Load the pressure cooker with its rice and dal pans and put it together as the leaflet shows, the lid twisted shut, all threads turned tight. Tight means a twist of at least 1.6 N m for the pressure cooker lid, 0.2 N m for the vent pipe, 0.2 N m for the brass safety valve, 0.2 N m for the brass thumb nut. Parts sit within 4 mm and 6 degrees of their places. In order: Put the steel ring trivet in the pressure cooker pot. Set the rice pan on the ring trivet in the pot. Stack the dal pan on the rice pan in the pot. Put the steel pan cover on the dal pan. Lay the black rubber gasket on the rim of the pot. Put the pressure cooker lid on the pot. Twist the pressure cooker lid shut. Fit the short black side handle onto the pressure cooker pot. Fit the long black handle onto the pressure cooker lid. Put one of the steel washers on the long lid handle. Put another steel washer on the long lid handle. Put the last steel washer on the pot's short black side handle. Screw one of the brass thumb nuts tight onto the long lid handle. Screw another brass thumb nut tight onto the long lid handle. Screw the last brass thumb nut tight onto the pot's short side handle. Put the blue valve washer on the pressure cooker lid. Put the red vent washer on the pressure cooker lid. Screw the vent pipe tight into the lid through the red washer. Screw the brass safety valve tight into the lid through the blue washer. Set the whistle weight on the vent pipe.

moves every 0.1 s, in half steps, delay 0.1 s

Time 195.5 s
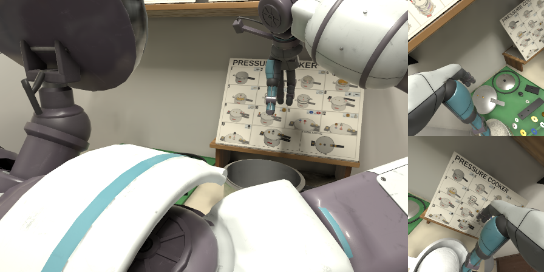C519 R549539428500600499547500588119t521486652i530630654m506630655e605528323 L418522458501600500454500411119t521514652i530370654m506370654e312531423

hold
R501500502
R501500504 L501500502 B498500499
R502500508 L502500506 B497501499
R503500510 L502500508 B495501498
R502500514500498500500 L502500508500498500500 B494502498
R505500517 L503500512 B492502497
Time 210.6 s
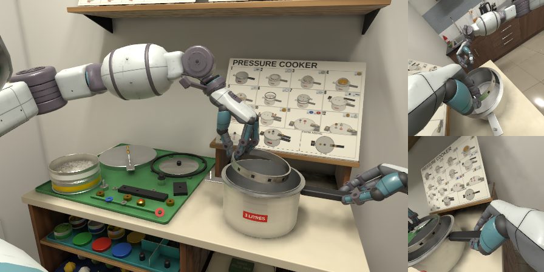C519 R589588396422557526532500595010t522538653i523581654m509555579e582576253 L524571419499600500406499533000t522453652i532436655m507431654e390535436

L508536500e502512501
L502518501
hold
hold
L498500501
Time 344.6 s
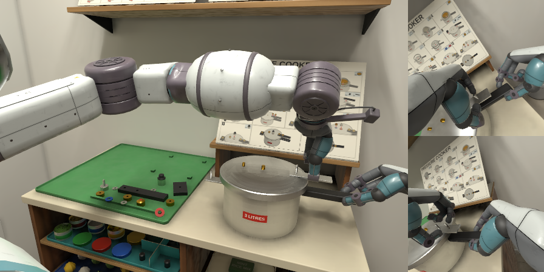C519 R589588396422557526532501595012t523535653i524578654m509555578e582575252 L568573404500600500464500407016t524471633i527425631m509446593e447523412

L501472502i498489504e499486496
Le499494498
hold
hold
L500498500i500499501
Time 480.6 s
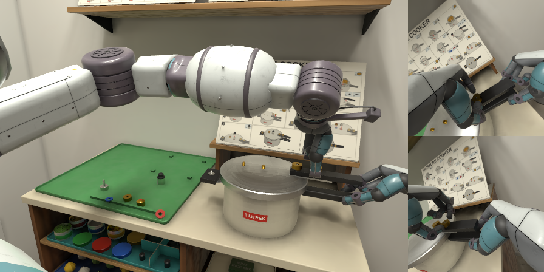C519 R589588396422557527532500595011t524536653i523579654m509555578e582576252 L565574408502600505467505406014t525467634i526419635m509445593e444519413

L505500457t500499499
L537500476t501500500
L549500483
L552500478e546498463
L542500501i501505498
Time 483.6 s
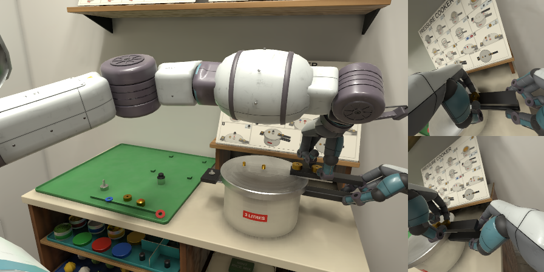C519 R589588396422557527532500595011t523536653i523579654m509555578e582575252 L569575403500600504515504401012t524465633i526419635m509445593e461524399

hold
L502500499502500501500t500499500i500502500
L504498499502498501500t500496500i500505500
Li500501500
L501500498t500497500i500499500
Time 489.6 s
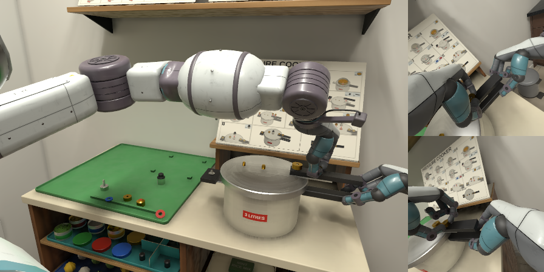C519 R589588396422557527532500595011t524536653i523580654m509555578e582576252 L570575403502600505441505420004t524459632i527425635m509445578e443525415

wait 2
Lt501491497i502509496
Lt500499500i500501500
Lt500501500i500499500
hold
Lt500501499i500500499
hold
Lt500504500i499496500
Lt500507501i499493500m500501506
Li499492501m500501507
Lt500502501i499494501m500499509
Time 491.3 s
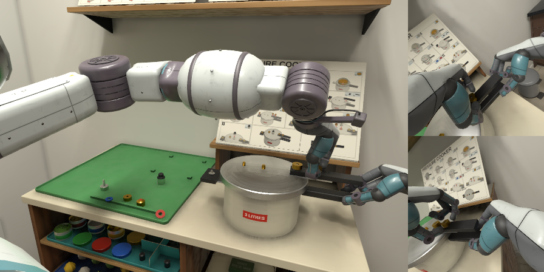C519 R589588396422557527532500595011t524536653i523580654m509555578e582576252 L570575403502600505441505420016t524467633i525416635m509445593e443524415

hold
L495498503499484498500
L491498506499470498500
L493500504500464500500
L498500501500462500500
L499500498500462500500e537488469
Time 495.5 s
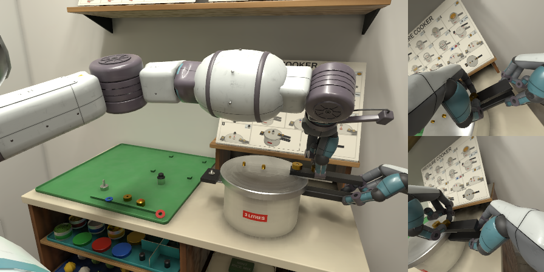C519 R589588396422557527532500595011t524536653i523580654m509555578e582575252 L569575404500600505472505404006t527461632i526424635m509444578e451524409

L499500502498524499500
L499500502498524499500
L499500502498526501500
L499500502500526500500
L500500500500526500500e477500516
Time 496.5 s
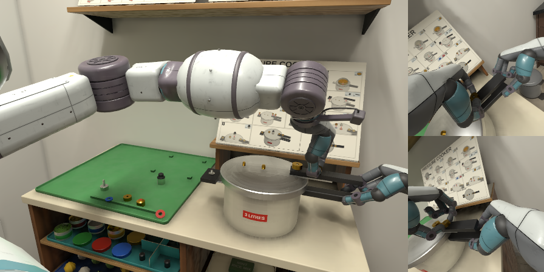C519 R589588396422557527532500595011t524536653i523580654m509555578e582576252 L569575404502600504446505416006t527461632i526424635m509444578e443525415

Rt502530490i505471489
hold
hold
L500500500500510500500
L500500500500520500500
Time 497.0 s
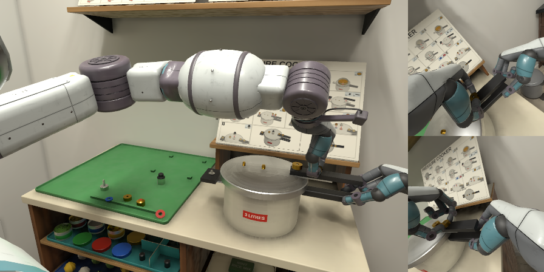C519 R589588396422557527532500595011t523536653i523579654m509555578e582576252 L569575405502600505445505417006t527461632i526424635m509444578e443525415

L500500500500524500500
L500500500500524500500
L500500500498518501500
L500500500498510501500
hold
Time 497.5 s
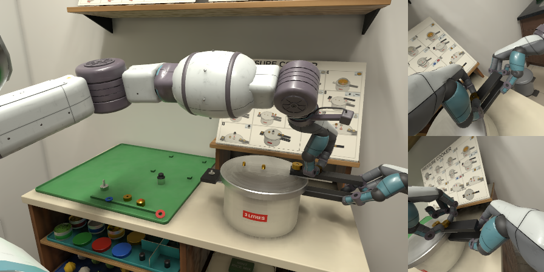C519 R589588396422557527532500595011t523536653i523579654m509555578e582576252 L569575405502600504433504426006t527461632i526424635m509444578e440526418

hold
Lt497491497i502511495
Lt499498499i500502499
Lt500501500i499500500
Li500500499
Lt500501500
Li500500499
Lt499504500i499497500
Lt498506500i499494500m500501506
Lt497505500m500502509
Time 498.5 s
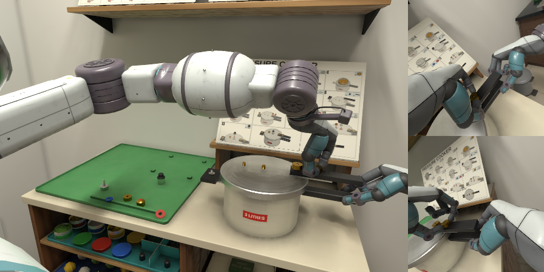C519 R589588396422557527532500595011t523536653i523579654m509555578e582576252 L569575405502600504432504427013t527465632i526420635m509445578e439527418

Lt498501501i500496500m500502509
Li500499500m500500508
Lt499499500i500501500
Lt499499500m500499503
hold
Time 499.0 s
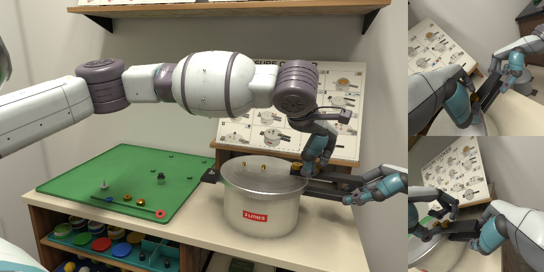C519 R589588396422557527532500595011t523536653i523579654m509555578e582576252 L569575405502600504432504427016t524467633i525416635m509446592e439527418

Li500501500m500500501
hold
hold
Lt500501500
Li500499500
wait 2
L502490499e498490499
Re500500500 L502466499e500476494
L500452500e502470491
L499472498
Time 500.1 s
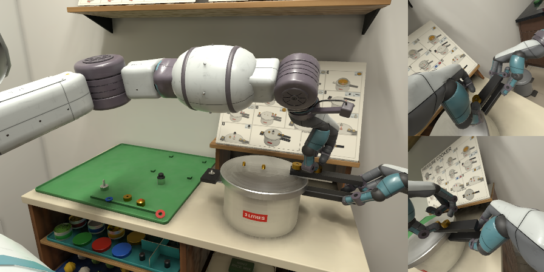C519 R589588396422557527533500595011t523536653i523579654m509555578e582575252 L569570405502600504432504427016t524467633i526416635m509446593e439524417

hold
hold
hold
L465500507500494500500
L427498515500490500500t500497499i500503499m500500499
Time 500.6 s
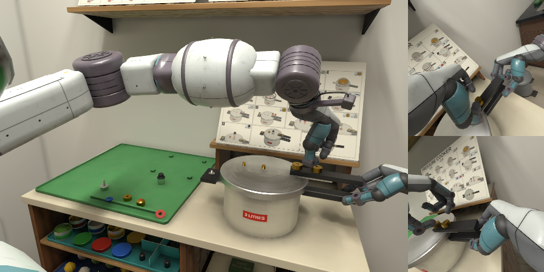C519 R589588396422557527532500595011t523536653i523579654m509555578e582576252 L567568405502600504433504426016t524467633i526416635m509446593e438522418

L399496525498486501500t500499500i500501500m499500500e422492542
L391498525499484502500t500498500i500501500e417488539
L386498524499482502500t500501501m500500501e412486536
L386500524497482503500e410494534
L387498526497482503500t500501500e409494531
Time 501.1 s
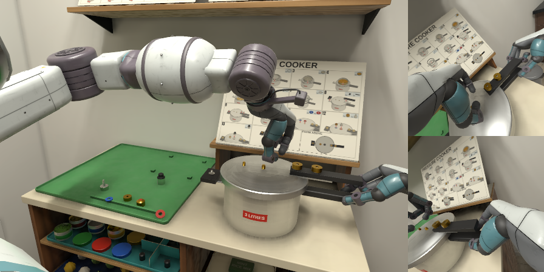C519 R589588396422557527532500595011t523536653i523579654m509555578e582576252 L540567410502600503444504417014t524466634i526417635m509446593e415520428

L385498527497482505500e412496526
L384500525497482505500e409496522
L386500524497482503500e408498519
L387502526499478502500e410496514
L386510524499476504500e412506513
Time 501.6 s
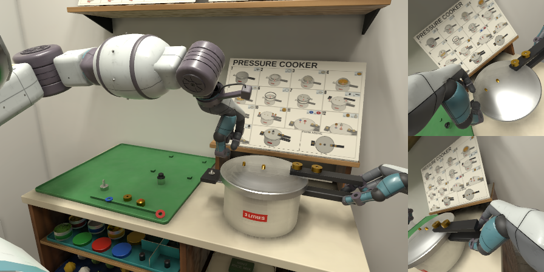C519 R589588396422557527533500595011t523536653i523579654m509555578e582576252 L510568417501600502458502409015t524467633i526418635m509446593e391520433

L390524523499470502500e422508509
L394538522499466502500e429514507
L402548520499462502500e443518505
L408552519499460502500e451516503
L410554520499458502500e449492497
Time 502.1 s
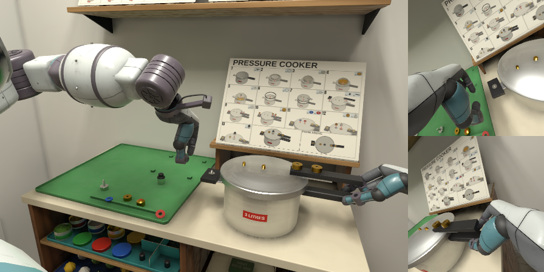C519 R589588396422557527532500595011t523536653i523579654m509555578e582576252 L484577422501600501487501401015t524467633i526418635m509446593e373524435

L410554518501460502500e451492495
L410552518501460502500e451492495
L410554520501460502500e454490492
L410552520501460502500e453502494
L412558517499462504500e455508495
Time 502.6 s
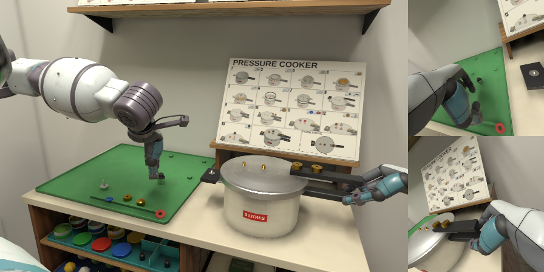C519 R589588396422557527532500595011t523536653i523579654m509555578e582576252 L461591426500600501522501403015t524467633i526418635m509446593e359523434

L418554518499466502500e452496492
L424554516501472502500e455508493
L435548513501480502500e455518495
L449542512501486502500
L471524506
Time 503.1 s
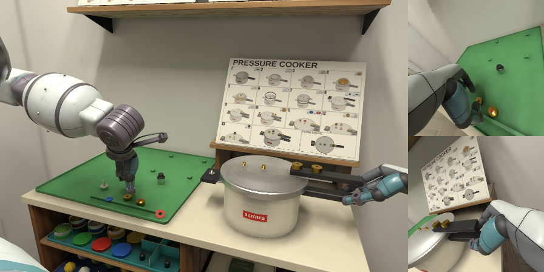C519 R589588396422557527533500595011t523536653i523579654m509555578e582576252 L443604430500600501543501410015t524467633i526418635m509446593e347526432

hold
hold
hold
hold
L504512501500498500500
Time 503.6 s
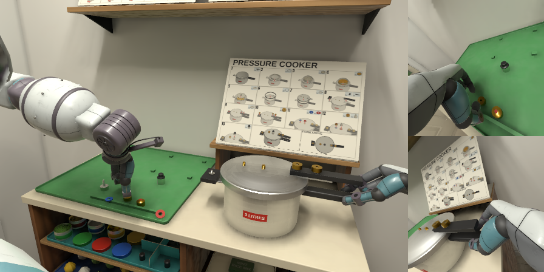C519 R589588396422557527532500595011t523536653i523579654m509555578e582576252 L441605430499600501544501410015t524467633i526418635m509446593e346526432

L511524501498498499500
L511532501498498499500
L504528501
L500516500
hold
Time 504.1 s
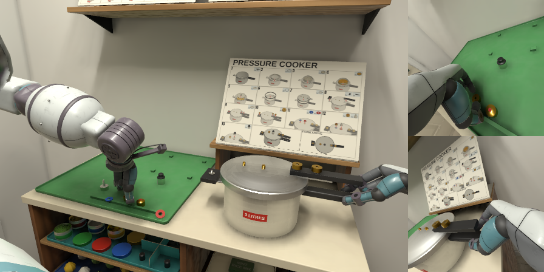C519 R589588396422557527532500595011t523536653i523579654m509555578e582576252 L443611430500600500545500411015t524467633i526418635m509446593e349530433

hold
Lt500498500i500501500
Lt500495500i500504500
Li500504500
Li501505500
Li501505500
Lt500499500
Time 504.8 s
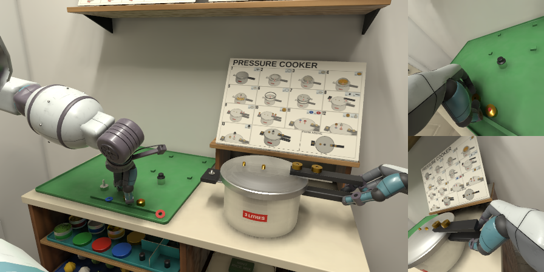C519 R589588396422557527532500595011t523536653i523579654m509555578e582576252 L443611430500600500545500411007t524462633i526423635m509446593e349530433

Lt500503500i499500500
Lt500497498i500504498m500500498
Lt501490496i502510496m500501496
Lt502486494i503513494
L502498499m500500496
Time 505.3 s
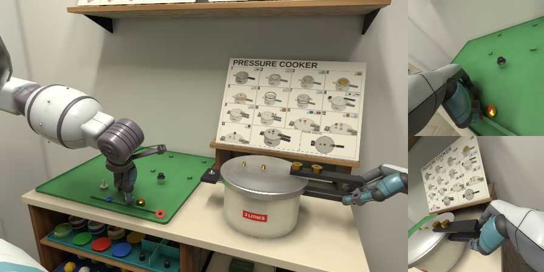C519 R589588396422557527532500595011t523536653i523579654m509555578e582576252 L443611430500600500545500411006t524462633i527425635m509446590e349530433

L502478499500502500500t502485493i502514493m500500496
L504452501500506500500m500500496e492470492
L523434500500516500500m500500496
L546430500500526500500t501485493m500500496
L571442502500532500500
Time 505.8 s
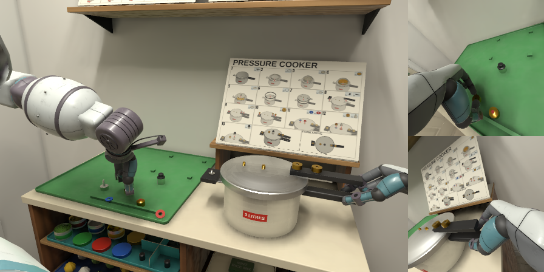C519 R589588396422557527532500595011t523536653i523579654m509555578e582576252 L446601430500600500538500408006t525462634i527425635m509446584e349523432

L586452504500536500500m500499497e546470502
L592460502500538500500e548468502
L594460502500540500500
L592460502499540498500m500499498
L594460504499540498500
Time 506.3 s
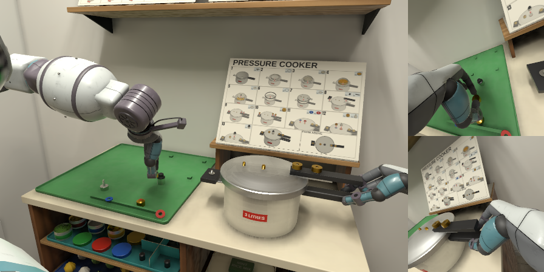C519 R589588396422557527532500595011t523536653i523579654m509555578e582576252 L468589431499600500506500400007t524462634i527425635m509445580e362517432

L594466504499538498500e546484500
L594476502501536498500e546486500
L589486501501534496500e546494500
L583496502499532496500
L573502503499528498500
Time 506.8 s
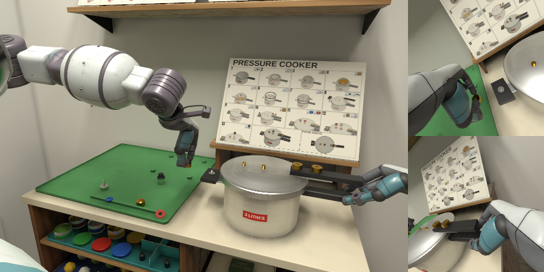C519 R589588396422557527532500595011t523536653i523579654m509555578e582576252 L492582431499600500474500404007t524462634i527425635m509445579e375514433

L561506502499522498500
L537504500501512498500
hold
hold
L498502501499500498500
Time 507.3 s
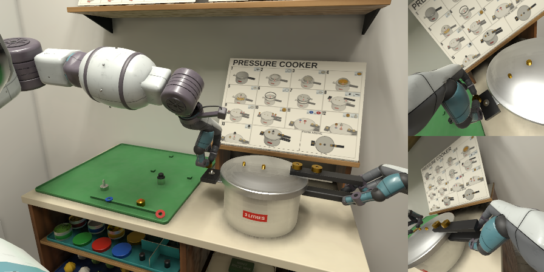C519 R589588396422557527532500595011t523536653i523579654m509555578e582576252 L503582432499600500461500408007t524462634i527425635m509445579e380516433

hold
hold
L505496486
L510494475e515488496
L513496470e519486495
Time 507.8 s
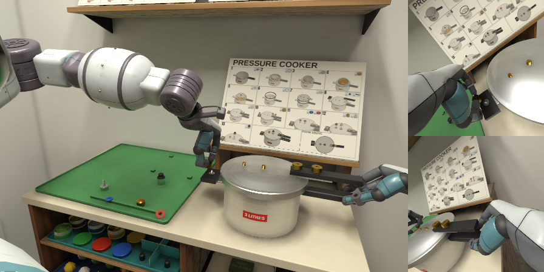C519 R589588396422557527532500595011t523536653i523579654m509555578e582576252 L503582430500600500461500408007t524462634i527425635m509445579e382515433

L512502474
hold
hold
L500500500
hold
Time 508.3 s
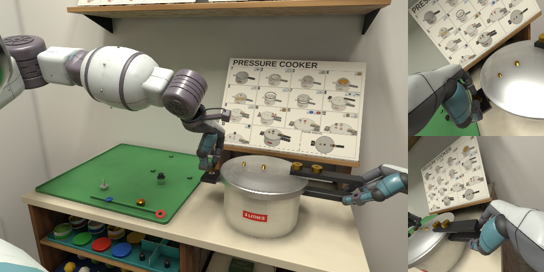C519 R589588396422557527532500595011t523536653i523579654m509555578e582576252 L505582426500600500461500408007t524462634i527425635m509445579e384514432

hold
L500504500
L500508500
L500512500
L500500500
hold
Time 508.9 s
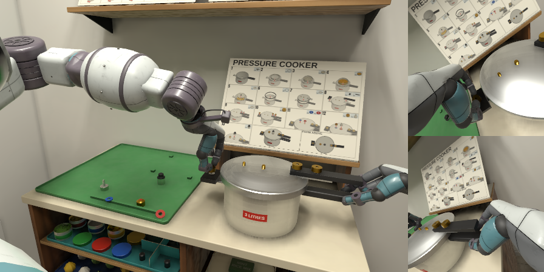C519 R589588396422557527532500595011t523536653i523579654m509555578e582576252 L505583426500600500461500408007t524463634i527425635m509445579e384515433

hold
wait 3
L501500502
L501502504
L499502502
Rt503531489 L496502499
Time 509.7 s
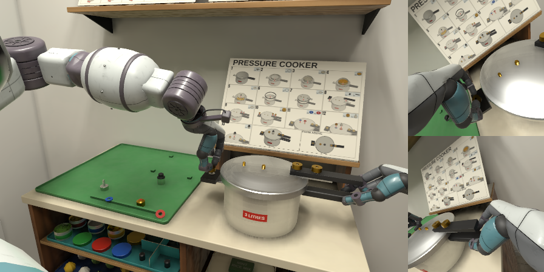C519 R589588396422557527532500595011t523536653i523579654m509555578e582576252 L505583426500600500461500408007t524462634i527425635m509445579e384515433

L495502497
L499502496
L501502496
L505502495
L506502498
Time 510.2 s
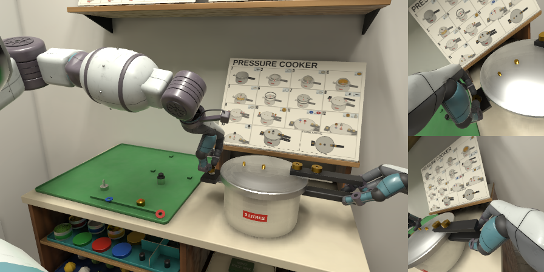C519 R589588396422557527532500595011t523536653i523579654m509555578e582576252 L505583426500600500461500408007t524462634i527425635m509445579e384515433

L505502503
L502502506
L500502506
hold
hold
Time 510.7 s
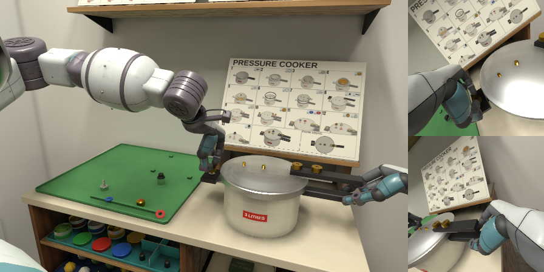C519 R589588396422557527532500595011t523536653i523579654m509555578e582576252 L505583426500600500461500408007t524463634i527425635m509445579e384515433

hold
L500504500
L500508500
L500510500
L501500502
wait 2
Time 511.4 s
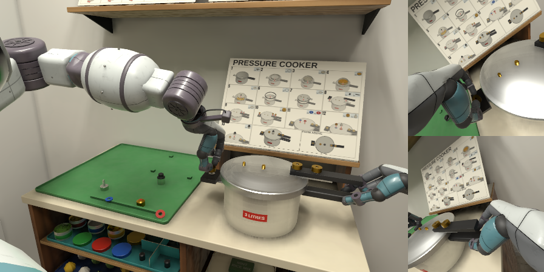C519 R589588396422557527532500595011t523536653i523579654m509555578e582576252 L505583427500600500461500408007t524463634i527425635m509445579e384516433

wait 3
L501502504
L502502506
L499502504
L496500501
L494500500
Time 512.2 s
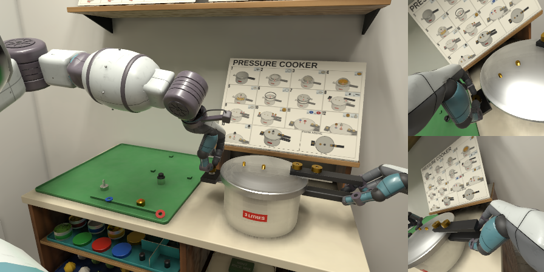C519 R589588396422557527532500595011t523536653i523579654m509555578e582576252 L505584427500600500461500408007t524463634i527425635m509445579e384516433

L493500498
L495500495
L498500492
L502500493
L507502494
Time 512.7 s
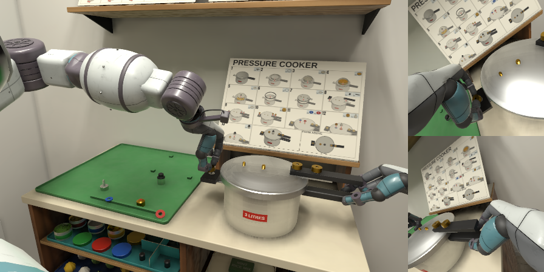C519 R589588396422557527532500595011t523536653i523579654m509555578e582576252 L504583426500600500461500408007t525462634i527425635m509445579e384516433

L508502498
L508502500
L507502504
L504502507
L500504508
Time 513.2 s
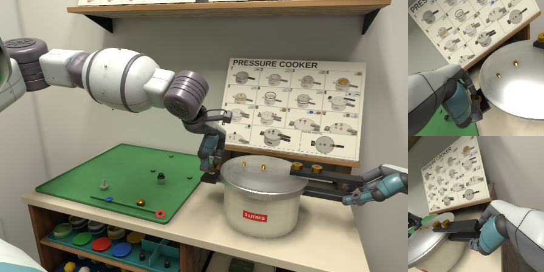C519 R589588396422557527532500595011t523536653i523579654m509555578e582576252 L506583426500600500461500408007t524462634i527425635m509445579e385516433

L498504507
hold
L499502504
hold
hold
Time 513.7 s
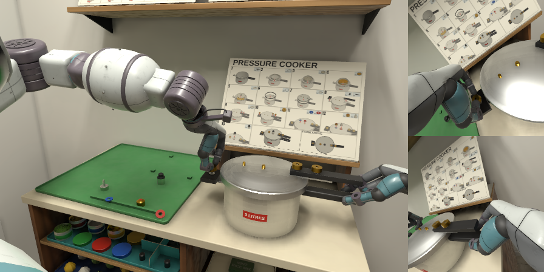C519 R589588396422557527532500595011t523536653i523579654m509555578e582576252 L506583427500600500461500408007t524462634i527425635m509445579e384516433

L500504500
L499506498
L500500500
L501500502
hold
hold
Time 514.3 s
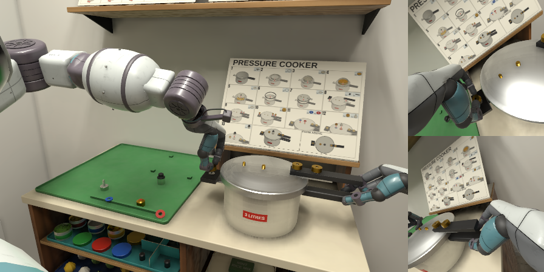C519 R589588396422557527532500595011t523536653i523579654m509555578e582576252 L506583427500600500461500408007t524462634i527425635m509445579e384516433

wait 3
L497494505
L493488512
L487492520499502498500
L483500523t503484492i502513494
L488504516
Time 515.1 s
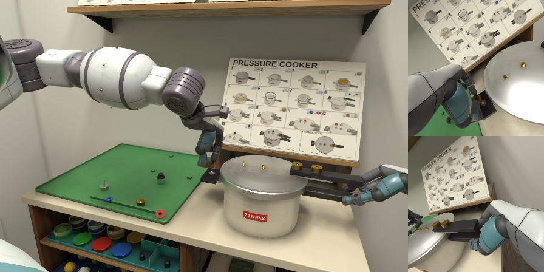C519 R589588396422557527532500595011t523536653i523579654m509555578e582576252 L503582431500600500460500408007t524462634i527425636m509445579e380517433

hold
L500500500
hold
hold
L505498488
L510496475
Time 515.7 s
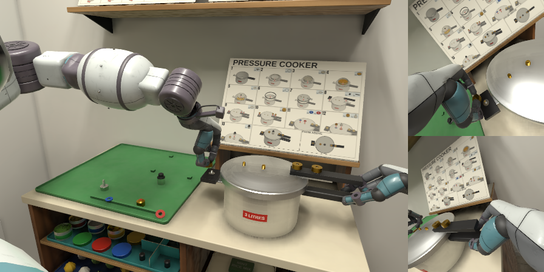C519 R589588396422557527532500595011t523536653i523579654m509555578e582576252 L503582432501600500460500408007t525462634i526425636m509445579e380518434

L510500468t501485493
L508504475
L505504486e510494497
hold
hold
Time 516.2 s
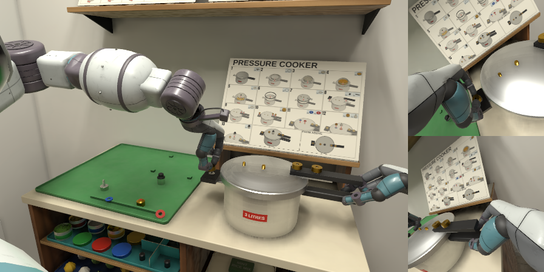C519 R589588396422557527532500595011t523536653i523579654m509555578e582576252 L505583426501600500461500408007t525462634i526425636m509445579e383516433

hold
hold
L500506500
L500510500
L500512500
L500500500
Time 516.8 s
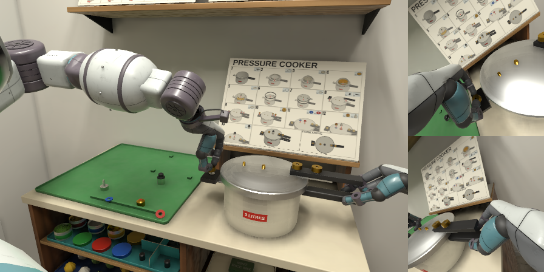C519 R589588396422557527532500595011t523536653i523579654m509555578e582576252 L505583426501600500460500408007t525462634i526425636m509445579e383517433

hold
hold
Lt501486493i503514492
hold
hold
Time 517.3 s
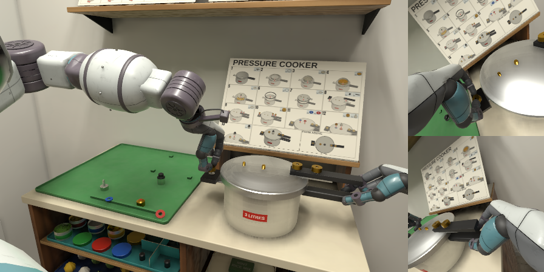C519 R589588396422557527532500595011t523536653i523579654m509555578e582576252 L505583426501600500460500408007t525462634i527425636m509445579e383517433

L501502502
L501502504
L499502502
L496502501
L495502497
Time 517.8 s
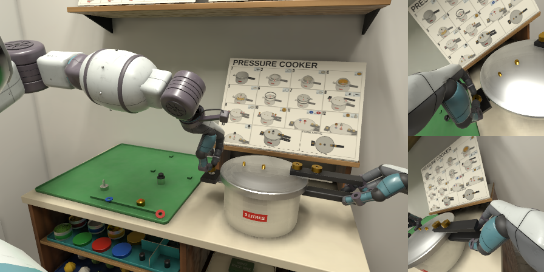C519 R589588396422557527532500595011t523536653i523579654m509555578e582576252 L505583426501600500460500408007t525462634i527425636m509445579e383517433

L498502494
L503500495
L505500497
L506502498
L505502503
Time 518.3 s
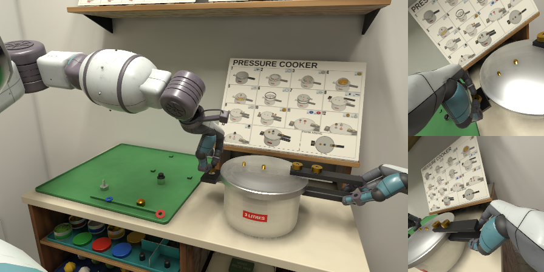C519 R589588396422557527532500595011t523536653i523579654m509555578e582576252 L505583425501600500460500408007t524462634i527425636m509445579e383517433

L503502505
L500502506
hold
hold
hold
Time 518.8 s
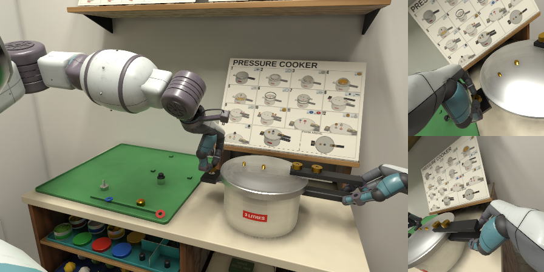C519 R589588396422557527532500595011t523536653i523579654m509555578e582576252 L505583426501600500460500408007t524462634i527425636m509445579e383518433

L500504500
L500506500
L500500500
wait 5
L501500502
L501502504
